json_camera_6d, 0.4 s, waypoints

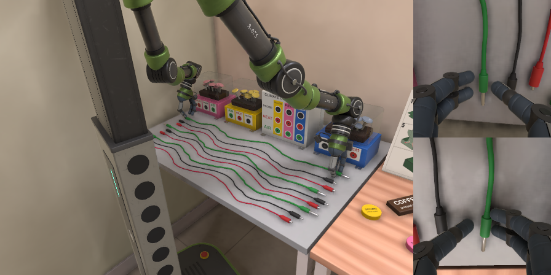R 470 121 1086, 14 86 49, 62 -46 64, 21, tips 0 -19 145, 12 19 147, -12 19 147. L -99 -128 1600, 11 83 54, -74 43 -52, 21, tips 0 20 146, 12 -18 147, -12 -18 147. Base. Camera 701, -10 -87 -49
{"right": {"position": [0.470, 0.121, 1.086], "rotation": [-0.773, -0.215, 0.597, 0.619, -0.460, 0.636], "gripper": 0.021, "thumb": [0.000, -0.019, 0.145], "index": [0.012, 0.019, 0.147], "middle": [-0.012, 0.019, 0.147]}, "left": {"position": [-0.099, -0.128, 1.600], "rotation": [0.668, 0.342, -0.660, -0.736, 0.432, -0.521], "gripper": 0.021, "thumb": [0.000, 0.020, 0.146], "index": [0.012, -0.018, 0.147], "middle": [-0.012, -0.018, 0.147]}, "base": [0.000, 0.000, 0.000]}

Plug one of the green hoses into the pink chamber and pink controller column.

{"right": {"position": [0.472, 0.120, 1.089], "rotation": [-0.744, -0.234, 0.627, 0.653, -0.454, 0.606], "gripper": 0.021, "thumb": [0.000, -0.020, 0.146], "index": [0.012, 0.019, 0.147], "middle": [-0.012, 0.019, 0.147]}, "left": {"position": [-0.099, -0.119, 1.605], "rotation": [0.674, 0.334, -0.659, -0.731, 0.428, -0.531], "gripper": 0.021, "thumb": [0.000, 0.020, 0.146], "index": [0.012, -0.018, 0.147], "middle": [-0.012, -0.018, 0.147]}, "base": [0.000, 0.000, 0.000]}
